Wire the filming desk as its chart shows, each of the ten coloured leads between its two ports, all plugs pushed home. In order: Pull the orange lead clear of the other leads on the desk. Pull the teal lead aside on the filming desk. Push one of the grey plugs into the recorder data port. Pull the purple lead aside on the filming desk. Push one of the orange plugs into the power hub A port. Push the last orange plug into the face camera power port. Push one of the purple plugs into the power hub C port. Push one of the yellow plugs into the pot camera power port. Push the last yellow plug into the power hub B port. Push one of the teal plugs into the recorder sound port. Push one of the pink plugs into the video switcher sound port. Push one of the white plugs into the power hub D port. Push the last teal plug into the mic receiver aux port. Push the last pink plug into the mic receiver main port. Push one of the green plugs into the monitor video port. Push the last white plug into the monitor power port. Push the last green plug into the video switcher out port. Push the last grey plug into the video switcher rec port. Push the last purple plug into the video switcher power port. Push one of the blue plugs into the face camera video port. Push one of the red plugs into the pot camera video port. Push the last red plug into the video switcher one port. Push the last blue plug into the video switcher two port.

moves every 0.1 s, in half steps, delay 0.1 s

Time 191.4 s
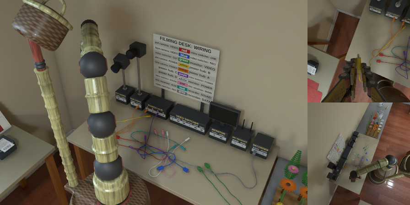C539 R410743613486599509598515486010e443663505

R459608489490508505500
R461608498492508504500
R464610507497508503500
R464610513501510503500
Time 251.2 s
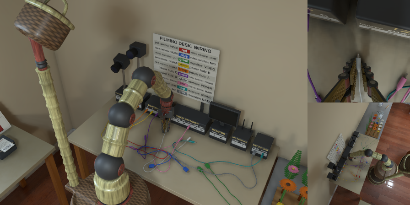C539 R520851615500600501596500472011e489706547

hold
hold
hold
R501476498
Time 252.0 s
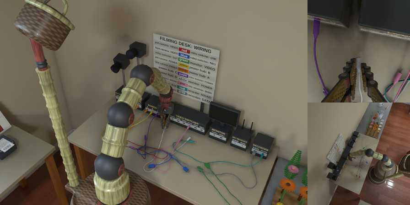C539 R518841618501600501594500467011e486702545

R470492553500522500500
R467502556499524502500
R472500554502522501500
R484502541502516501500
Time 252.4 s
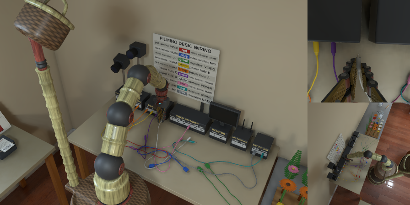C539 R511841630500600500588500452011e482707552

R498506531502508501500
R503504516
hold
hold
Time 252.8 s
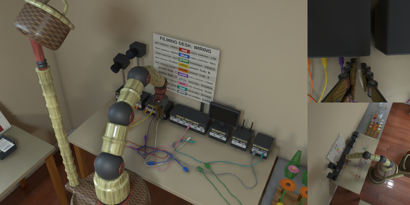C539 R511842635500600500586500449011e483710554

hold
hold
R501496498500502500500
R501496498
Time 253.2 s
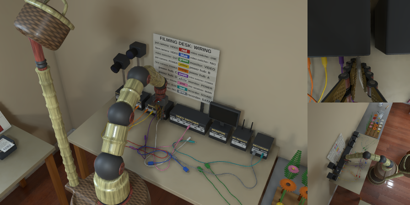C539 R511842635500600501585500448011e483710554

hold
R502496501
R505496504
R506496506
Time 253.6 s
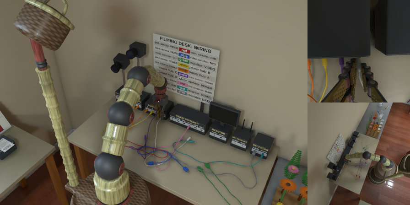C539 R511842636500600501585500448011e483711555

R506496506
R506496506
R509496511
R512496515
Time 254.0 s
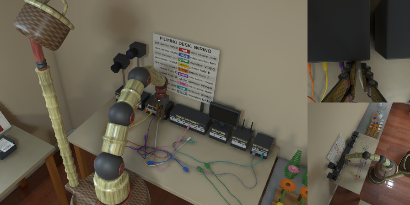C539 R512842637500600500585500448011e483713556

R513496517
R511496516
R508496509
R502496501
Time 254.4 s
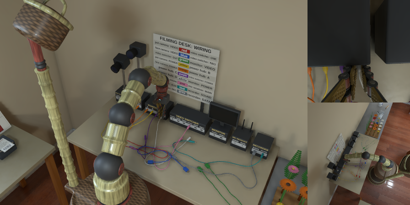C539 R513842638499600499585500448011e484715557

R499494496
R498494493
hold
hold
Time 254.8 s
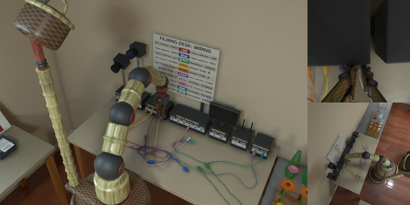C539 R513842638500600501585500448011e484713556

hold
R499494496
R501494496500500500513
hold
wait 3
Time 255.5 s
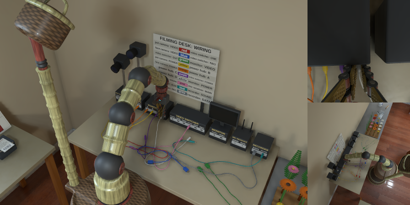C539 R513842638500600500585500448011e484713556

hold
R499494497
R495480490
R493462477500502500500
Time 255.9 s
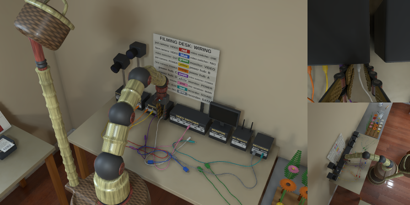C539 R513842638500600500585500448024e483712556

R500450454500514500500
R518450434500526500500
R548464425500542500500
R576476424499556502500
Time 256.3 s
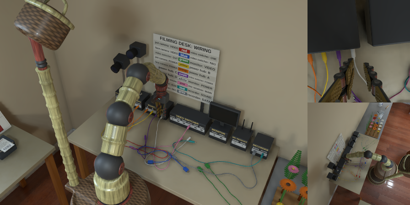C539 R513833629501600501580500440024e483702548

R588480426499562502500
R590480426498564499500
R586480425498562499500
R586478425500562500500
